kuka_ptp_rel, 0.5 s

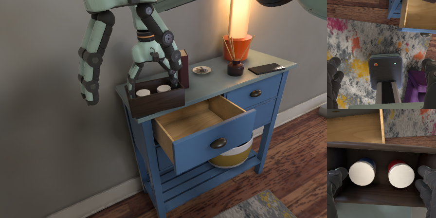R joints -5 69 10 41 -57 89 -81, 792 -137 913, 2 -1 -100, 29 96 0, 140, tips 0 -80 178, 15 82 179, -15 82 179. L joints -32 29 -4 96 -39 79 105, 532 33 1105, 0 0 -100, 0 -100 0, 152, tips 0 92 177, 15 -91 178, -15 -91 178. Torso joints 523. Camera 201 174 1256, 72 -42 -55, -55 -83 -9

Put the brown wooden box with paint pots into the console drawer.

R: PTP_REL {A1 6.97, A2 -13.67, A3 4.16, A4 24.94, A5 -0.72, A6 -11.81, A7 4.66}
R: GRIP(152.3)
R: SET_thumb({thumb_x 0.0, thumb_y -1.3, thumb_z -1.1})
R: SET_index({index_x 0.0, index_y 2.4, index_z -1.0})
R: SET_middle({middle_x 0.0, middle_y 2.3, middle_z -1.2})
L: PTP_REL {A1 0.05, A2 0.02, A3 -0.01, A4 0.06, A5 0.04, A6 -0.12, A7 0.02}
